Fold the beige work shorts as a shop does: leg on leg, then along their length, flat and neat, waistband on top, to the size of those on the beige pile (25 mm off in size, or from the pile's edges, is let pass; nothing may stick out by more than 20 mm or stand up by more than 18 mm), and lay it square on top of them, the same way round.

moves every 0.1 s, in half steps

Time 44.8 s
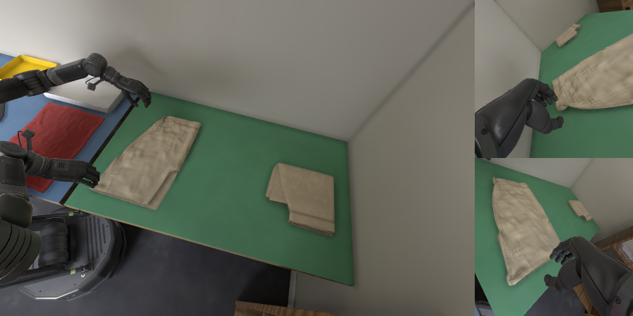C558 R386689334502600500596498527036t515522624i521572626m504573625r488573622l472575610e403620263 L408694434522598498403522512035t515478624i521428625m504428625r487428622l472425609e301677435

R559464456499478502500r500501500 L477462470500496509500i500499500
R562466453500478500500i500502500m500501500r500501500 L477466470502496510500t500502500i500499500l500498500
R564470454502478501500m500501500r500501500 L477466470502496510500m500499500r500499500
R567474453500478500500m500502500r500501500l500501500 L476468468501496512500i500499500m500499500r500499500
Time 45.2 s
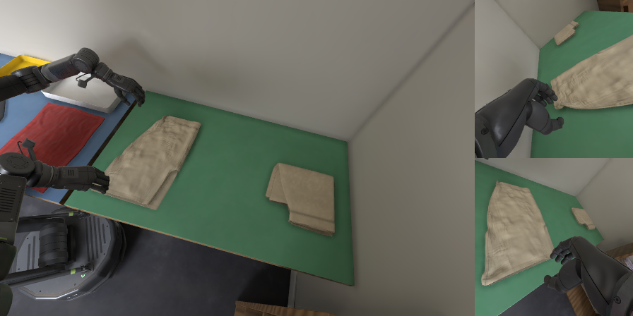C558 R400682324501600501590499544039t514520624i521574626m504574625r488574622l472576610e401622240 L402686427515599499401515509038t514480624i521427625m504426625r487426622l472424609e301674437

R567476453499478502500m500501500r500501500 L477468466501496512500
R564480454500480500500t501498501i500501500m500501500r500501500l500501500 L479472467502496510500t501501500i500499500m500499500r500499500l500499500
R564482454500482500500 L479474467500498509500i500499500
R561486455500482500500t500499500m500501500r500501500l500501500 L478478468500498509500t500502500i500499500m500499500r500499500l500499500
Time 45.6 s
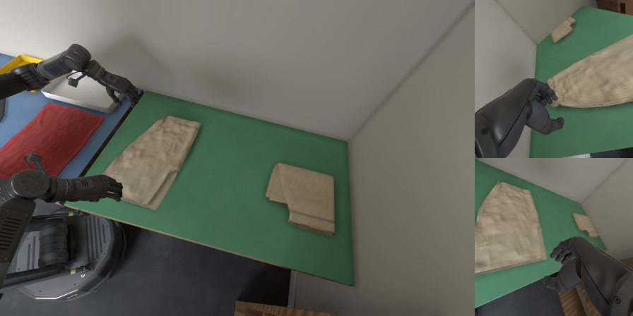C558 R414678315500600500583500556042t515518625i521575626m504575625r488575622l472577610e396626223 L398681421508600500401508507040t515481624i521425625m504425625r487425622l472423609e302671437

R557488459500484500500 L482478470501498507500
R554492460500484500500i500501500r500501500 L482482473501498507500i500499500m500499500r500499500l500499500
R550494465498486499500t500499500e482508469 L484484474501498507500
R545496469498488499500 L485486477501498507500
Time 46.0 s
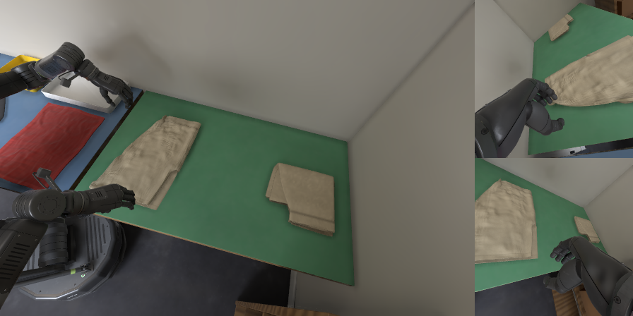C558 R424677308500600500577500564043t515518624i521576626m504576625r488576622l472578610e392630214 L395678416503600501400503505042t515482624i521424625m504424626r487424622l472422609e304669437

R538496474500490500500 L485488481500498504500
R530498477500492500500 L488492485500498504500
R516496486 L493494492
L496496495
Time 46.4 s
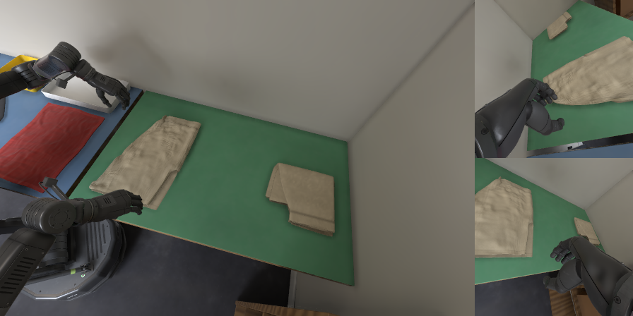C558 R430676304500600500574500568043t515518624i521576626m504576625r488576622l472578610e390631211 L393677413500600501400500504042t515482624i521424625m504424626r487424622l472422609e306668437

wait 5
R497498501
hold
hold
hold
B501498502
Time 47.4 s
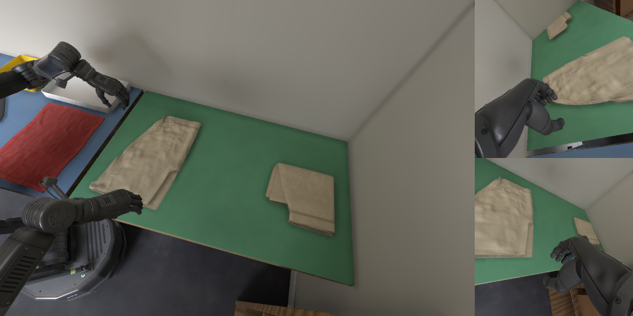C558 R430676304500600500574500568043t515518624i521576626m504576625r488576622l472578610e390631211 L392677413500600501400500504042t515482624i521424625m504424626r487424622l472422609e305668437

B503493508
B506485517
B509477526
B512469535
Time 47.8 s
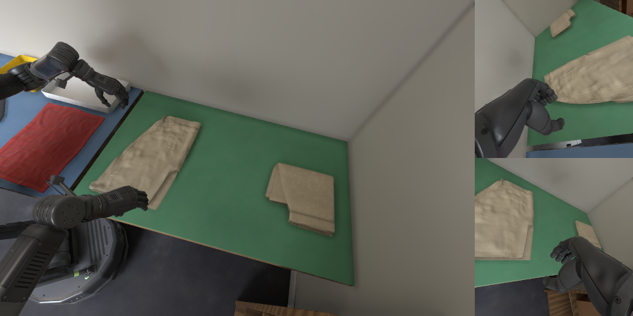C558 R435676307500600500570500572043t515518624i521576626m504576625r488576622l472578610e398631212 L391677413500600501400500498042t515482624i521424625m504424626r487424622l472422609e304668433

B516462544
B519456551
B521451557
B524445564
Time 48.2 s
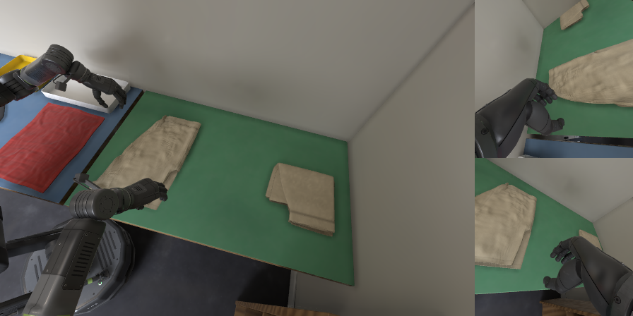C558 R449676314500600500558500582043t515518624i521576626m504576625r488576622l472578610e425631215 L389677413500600501402500483043t515482624i521424625m504424626r487424622l472422609e300668420

B526441568
B528437573
B529436576
L500498500 B531433579
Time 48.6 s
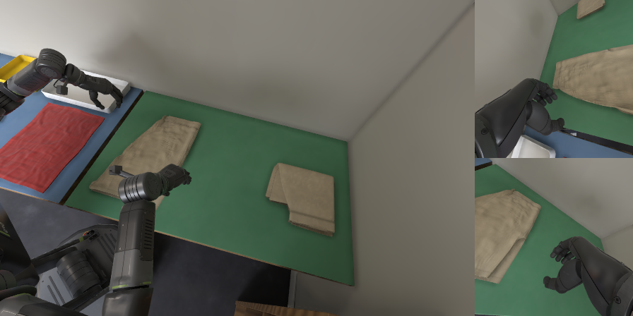C558 R466676328500600500539500592043t515518624i521576626m504576625r488576622l472578610e463631226 L386677412500600501407500462043t515482624i521424625m504424626r487424622l472422609e297668401

B531433578
B531432579
B530435576
R497498499 B529437573
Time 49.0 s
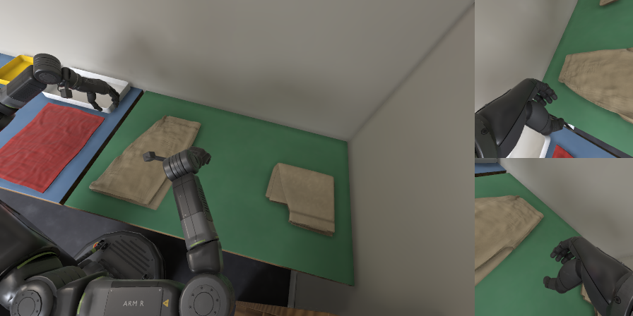C558 R479677344500600500520500598043t515518624i521576626m504576625r488576622l472578610e500631246 L385677411499600501417500445043t515482624i521424625m504424626r487424622l472422609e299668380

B527440570
B525444566
B522448561
B520454554
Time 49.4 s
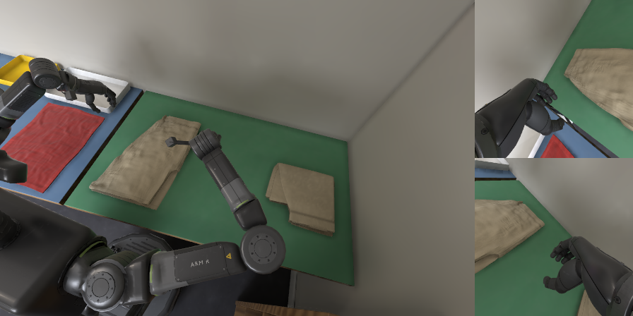C558 R488677364500600500499500600043t515518624i521576626m504576625r488576622l472578610e527631270 L382677409499600501430500428043t515482624i521424625m504424626r487424622l472422609e305668363

B517459547
B514467538
B510475529
B507483520
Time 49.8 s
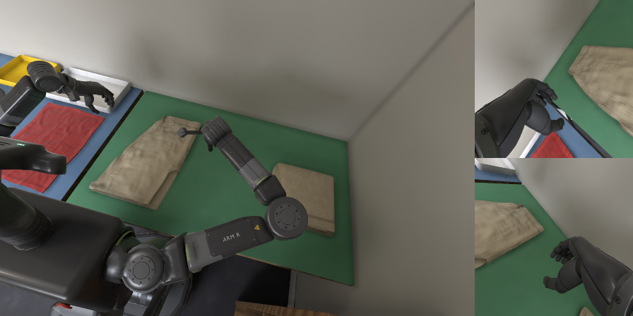C558 R492677375500600500488500599043t515518624i521576626m504576625r488576622l472578610e542631287 L381677408499600500438500421043t515482624i521424625m504424626r487424622l472422609e309668352

B504490512
hold
hold
hold
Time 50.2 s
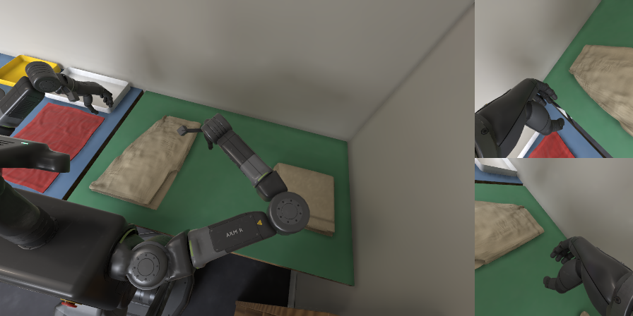C558 R491676376500600500487500599043t515518624i521576626m504576625r488576622l472578610e544631290 L380677408499600501440500420043t515482624i521424625m504424626r487424622l472422609e310668351

E498506
E493525
E486548
E483559
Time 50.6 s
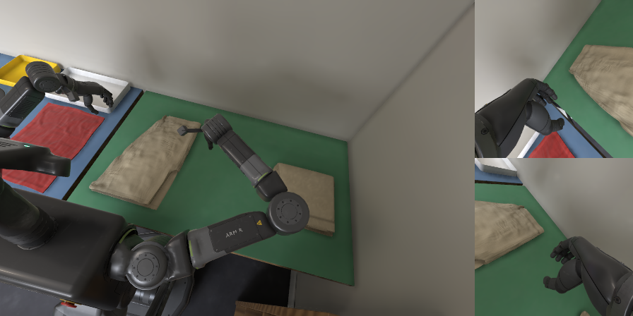C558 R491676376500600500487500599043t515518624i521576626m504576625r488576622l472578610e544631290 L381677408499600500440500420043t515482624i521424625m504424626r487424622l472422609e310668351

E486547
hold
hold
hold
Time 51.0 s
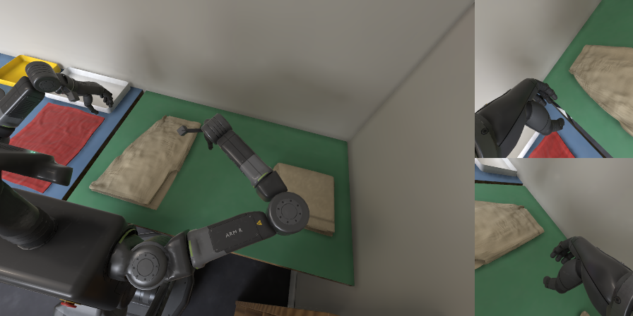C558 R491676376500600500487500599043t515518624i521576626m504576625r488576622l472578610e544631290 L381677408499600501439500420043t515482624i521424625m504424626r487424622l472422609e310668351

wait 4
R497498497500500502500
R491500496499502506500
R480506494495504515500
R468510493493506524500
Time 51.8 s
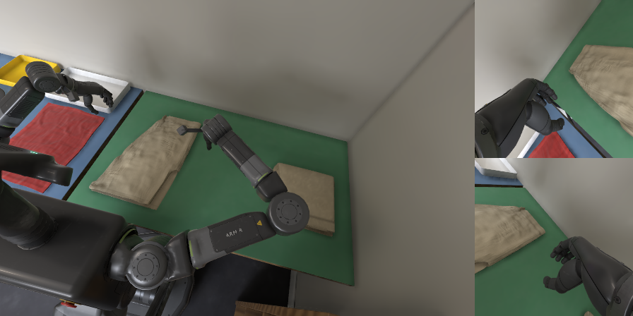C558 R489677376495600499488501599043t515518624i521576626m504576625r488576622l472578610e544632290 L381677408499600501440500420043t515482624i521424625m504424626r487424622l472422609e310668351

R457512489491508535500
R448510487487512546500
R439508484483516555500
R435502485478520562500
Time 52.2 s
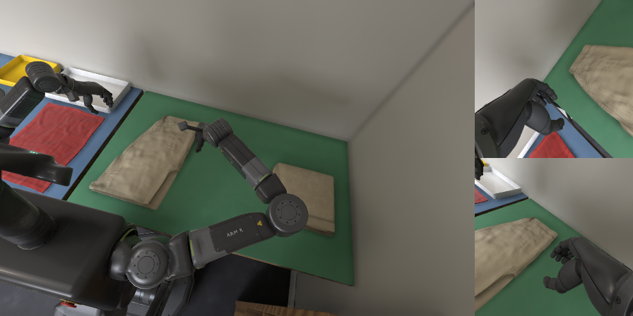C558 R480679374471595493494506600043t515518624i521576626m504576625r488576622l472578610e545635291 L380677408499600501440500420043t515482624i521424625m504424626r487424622l472422609e310668351

R429494484474526571500
R432486488469530576500
R437476493463534584500
R447466501458540589500
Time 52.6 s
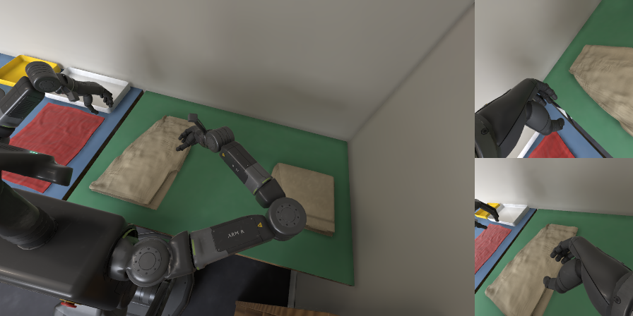C558 R464677371427567486505525597043t515518624i521576626m504576625r488576622l472578610e546642290 L380677408499600501440500420043t515482624i521424625m504424626r487424622l472422609e310668351

R460456513451546594500
R475448528445548596500
R493444542438552601500
R510444555436552604500
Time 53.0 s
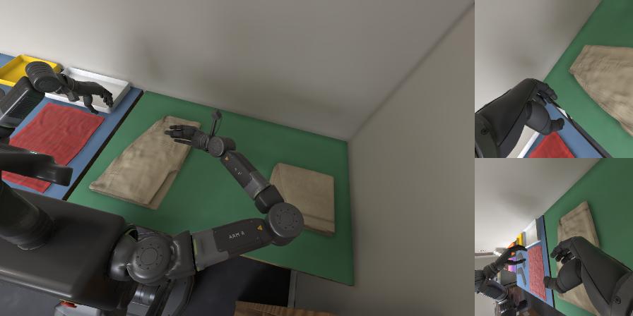C558 R455665376400503503504562578043t515518624i521576626m504576625r488576622l472578610e546648289 L381677408499600501440500420043t515482624i521424625m504424626r487424622l472422609e310668351

R527448568433554606500
R539454580427554610500
R547462588425550610500
R547476588425548610500
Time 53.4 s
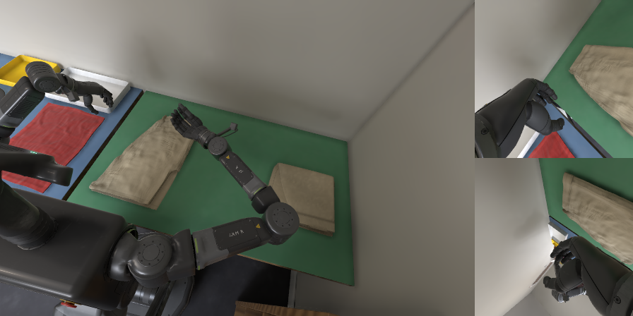C558 R464652395439446557463584540043t515518624i521576626m504576625r488576622l472578610e545654292 L381677408499600501440500420043t515482624i521424625m504424626r487424622l472422609e310668351

R545490587424546612500
R537506580424544612500
R527522570425542608500
R518534555424542604500
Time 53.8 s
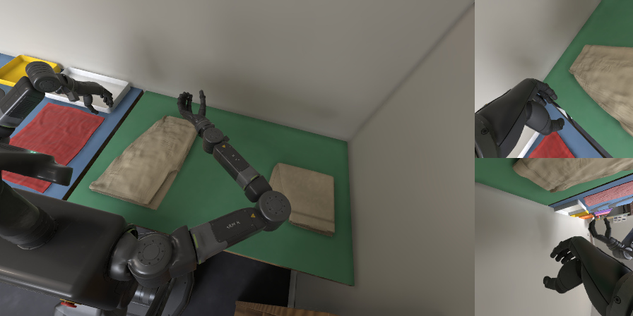C558 R475654414503465594416550521043t515518624i521576626m504576625r488576622l472578610e540655302 L381677408499600501439500420043t515482624i521424625m504424626r487424622l472422609e310668351

R511546543426542602500e472486551
R504554530427544597500e472484549
R501558516429548591500e473486545
R500560502430550582500e475486538
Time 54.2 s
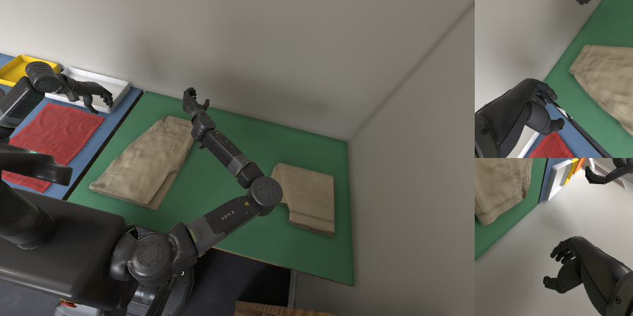C558 R478668421535530589407501537043t515518624i521576626m504576625r488576622l472578610e535653312 L380677408499600500440500420043t515482624i521424625m504424626r487424622l472422609e310668351

R502554489434550575500e478484531
R502548481439552570500e479484527
R503542477444552563500e482484522
R505534474447550556500e484484520
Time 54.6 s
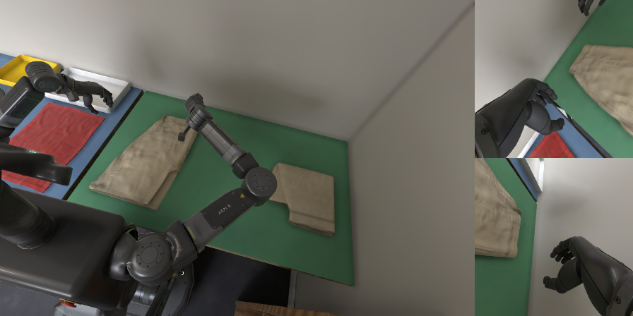C558 R478679418535575556428483567043t515518624i521576626m504576625r488576622l472578610e531650317 L380677408499600501439500420043t515482624i521424625m504424626r487424622l472422609e310668351

R506526472451548549500e489484515
R504518471458544542500e490486512
R502510473462540535500e492488510
R503506475467534527500e493488508
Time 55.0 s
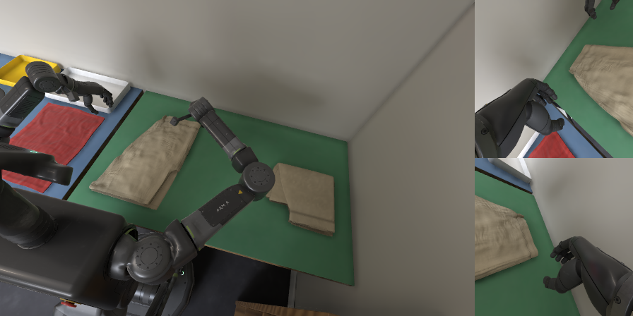C558 R478686410515598514463493592043t515518624i521576626m504576625r488576622l472578610e529647319 L380677408499600501440500420043t515482624i521424625m504424626r487424622l472422609e310668351

R502502479474530522500e493490508
R501500484479524517500e495494505
R499498486484516514500e495496505
R500498490491510508500
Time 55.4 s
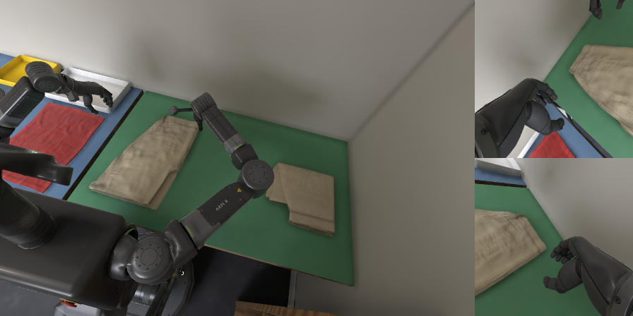C558 R478687406502600496479504598043t515518624i521576626m504576625r488576622l472578610e528645320 L380677408499600501440500420043t515482624i521424625m504424626r487424622l472422609e310668351

hold
hold
hold
hold
R499502504m500501500r500501500l500501500 L511502504
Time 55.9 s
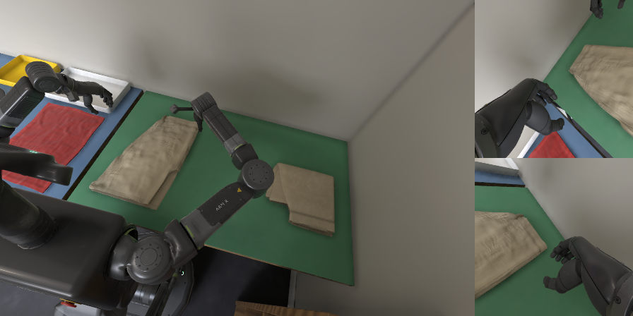C558 R478687406501600495481505598043t515518624i521576626m504576625r488576622l472578610e528645320 L380677408499600501440500420043t515482624i521424625m504424626r487424622l472422609e310668351

R496506509 L521508510t500501500i500499500m500499500r500499500l501499500
R495510513498498500500 L532516516
R494512518t500499500i500501500 L537520519498502502500l500499500
R492514520 L546522523
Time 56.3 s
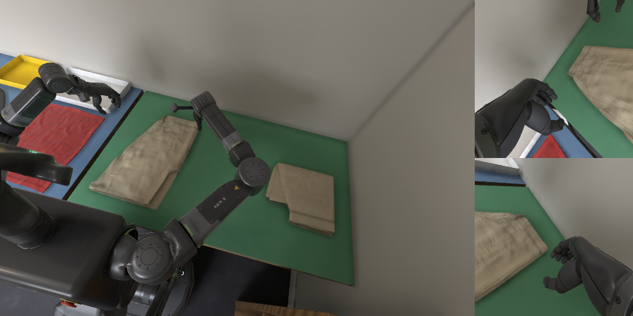C558 R476689409501600494481506598044t515517624i521576626m504577625r488577622l472579610e526646323 L387681412498600500439499421044t515483624i521423625m504423626r487423622l473421609e315670354

R492516522m500501500r500501500l500501500 L551524526498502500500t500501500
R491518526500498500500 L557526529498500500500
R490518529t500499500 L560528532498500502500i500499500m500499500r500499500l500499500
R488520531500498500500 L565530535498502502500
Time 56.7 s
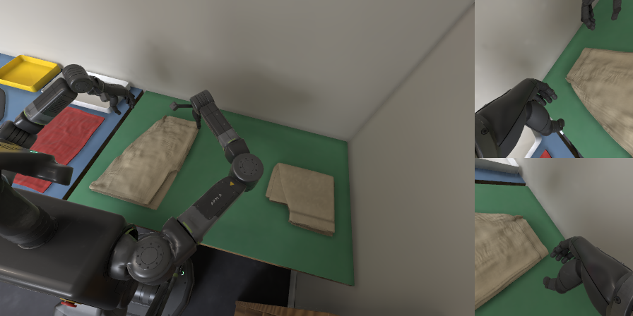C558 R475693415501600493480507598046t515517624i521577626m504577625r488578622l472579610e521648327 L399687419497600498438497421045t515483624i521423625m504423626r487423622l472420609e326671359

R488522531500498498500i500501500l500501500 L567534537t500501500r500499500
R488524531 L569534536500502500500
R489524533500498500500t500499500m500501500r500501500 L569536536498502500500i500499500m500499500r500499500l500499500
R489522533500498500500 L569534536
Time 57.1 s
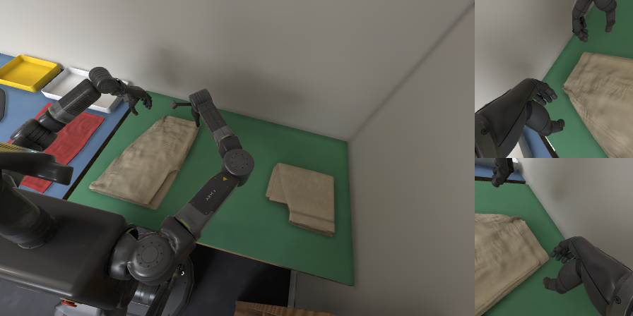C558 R473698421502600493478507597047t515516624i521578626m504578625r488578622l472580610e515651332 L411693426497600496437495422046t515484624i521422625m504422626r487422622l472420609e340672364

R489522533500498500500i500501500l500501499 L569534536498502502500t500501500
R488520531500498500500 L567532537
R490520529 L562530534
R489518527500498500500 L558530531500500500500
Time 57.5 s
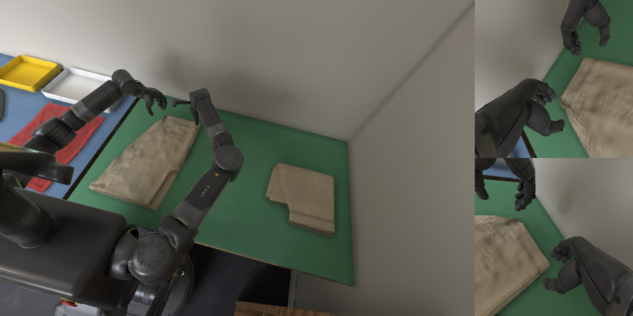C558 R470704429501600492477508597048t515515624i521578626m504578626r487579622l472581609e507653336 L426701434495600495437493423048t515485624i521422625m504421626r487421622l472419609e356671366

R489516525t500499500m500501500r500501500 L553526528i500499500r500499500l500499500
R490514522 L547522527500502502500
R492512518500500498500 L541520522500502502500
R495510513 L532514518
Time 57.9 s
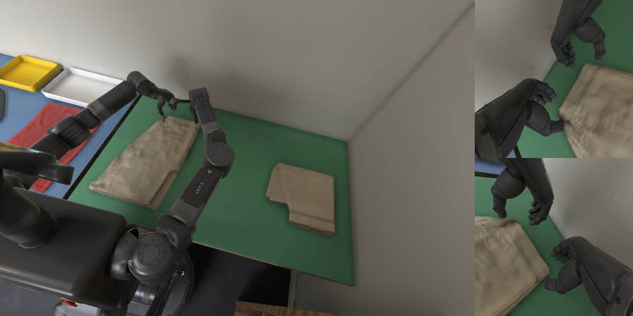C558 R469707433502600492476509597049t515515624i521578626m504579626r487579622l472581609e500655340 L435706439494600494436491424048t515485624i521421625m504421626r487421622l472418609e370667367

R494508509500498500500 L525512513500500500500
R497504505 L514504507
R498500500
hold
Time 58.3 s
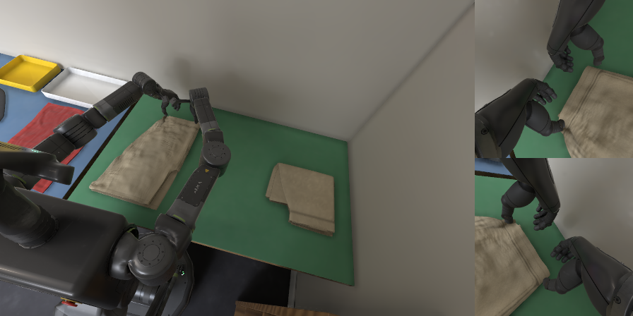C558 R468708435502600491476509597049t515515624i521578626m504579626r487579622l472581609e497655341 L439708441494600493436491424048t515485624i521421625m504421626r487421622l472418609e376665366

hold
hold
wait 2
L497498497
hold
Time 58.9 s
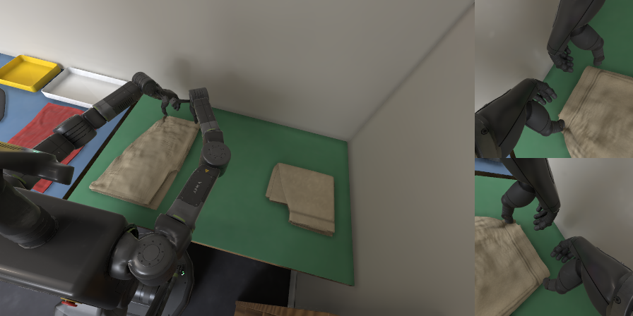C558 R468708435502600491476509597049t515515624i521578626m504579626r487579622l472581609e497656341 L438708441494600494436491424048t515485624i521421625m504421626r487421622l472418609e376665366

hold
hold
R497504497 L499504496
R497510495 L499510494
R494520493 L498520492
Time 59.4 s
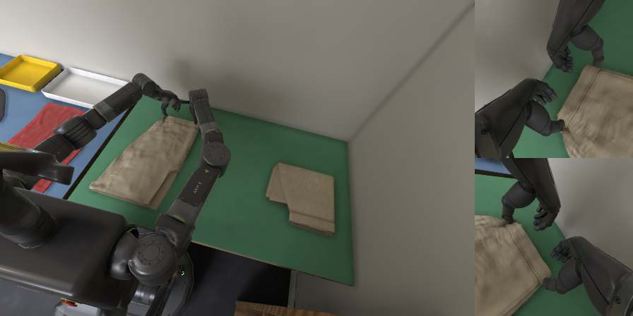C558 R468710435502600491476509597049t515515624i521578626m504579626r487579622l472581609e497656341 L438710441494600494436491424048t515485624i521421625m504421626r487421622l472418609e376666366

R496524493 L498524492
R494528493e494508501 L498528492
R494526493500502500500 L499526494
R494520493 L499522494500500498500
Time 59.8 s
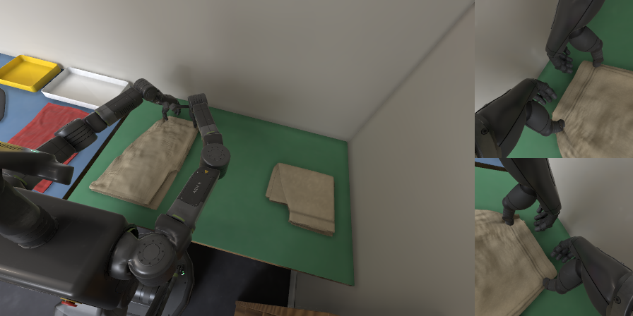C558 R467715434502600491476509597049t515515624i521578626m504579626r487579622l472581609e497658340 L438715440494600494436491424048t515485624i521421625m504421626r487421622l472418609e375669365

R496516493 L499516494
R499508496 L497508495
hold
hold
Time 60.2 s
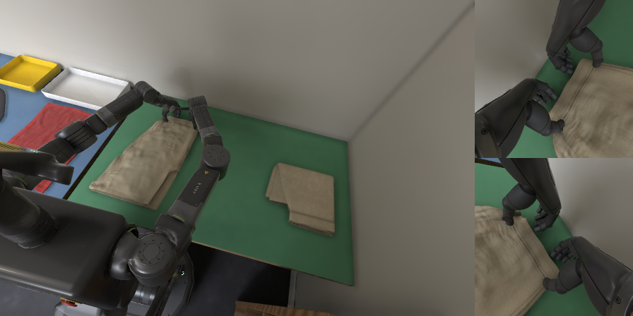C558 R467718433502600491476509597049t515515624i521578626m504579626r487579622l472581609e497659340 L438718440495600493436492424048t515485624i521421625m504421626r487421622l472418609e375671365

L500496498
hold
hold
R499498496 L499498496
R499500496 L497502497
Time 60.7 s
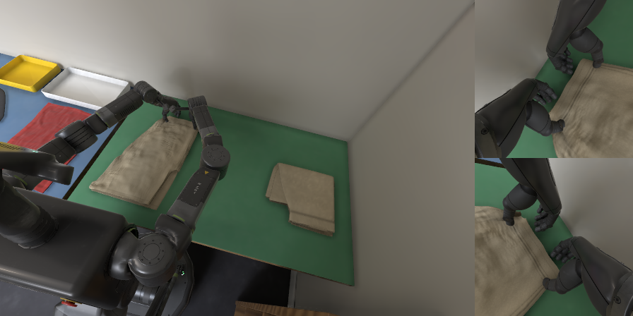C558 R467718433502600491476509597049t515515624i521578626m504579626r487579622l472581609e497659340 L438718440495600493436492424048t515485624i521421625m504421626r487421622l472418609e375671365

R499504496 L497504497
R500504498 L497506497
R500504498 L499504496
R499504496 L499504496
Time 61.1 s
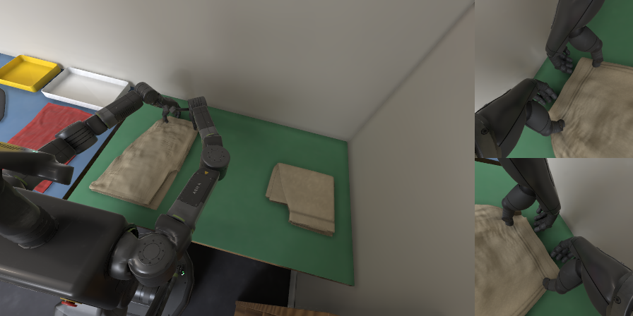C558 R467719433502600491476509597049t515515624i521578626m504579626r487579622l472581609e497660340 L438719440495600493436491424048t515485624i521421625m504421626r487421622l472418609e375671364

R499506496 L498504498
R499504496 L498504498
R499504496 L499504496
R497504497 L499504496
